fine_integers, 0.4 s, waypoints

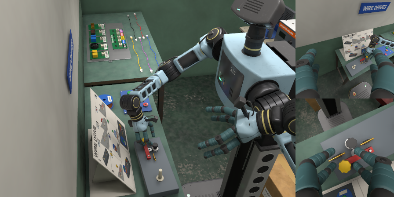R 421 -51 91, -34 15 -93, 39 92 0, 38, tips 18 -27 131, 19 27 131, -19 26 131, -19 -27 131. L 328 332 510, 74 -44 -51, -45 -89 10, 112, tips 19 66 131, 19 -66 131, -19 -66 131, -19 66 131. Base. Camera 596 837 1056, -15 -77 -62, -98 18 1
42126,-5143,9100,-5460,-27124,-1102,3796,1835,-2710,13103,1857,2706,13095,-1857,2648,13061,-1857,-2697,13107,32808,33212,51041,24342,-5143,13414,11170,1856,6612,13103,1857,-6615,13101,-1857,-6615,13100,-1857,6616,13100,0,0,0

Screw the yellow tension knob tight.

42339,-6715,9208,9106,-26124,1863,3740,1834,-2707,13100,1857,2710,13090,-1857,2700,13045,-1857,-2621,13076,32805,33213,51041,24336,-5161,13422,11170,1856,6612,13103,1857,-6616,13100,-1857,-6616,13100,-1857,6616,13100,1,-19,0
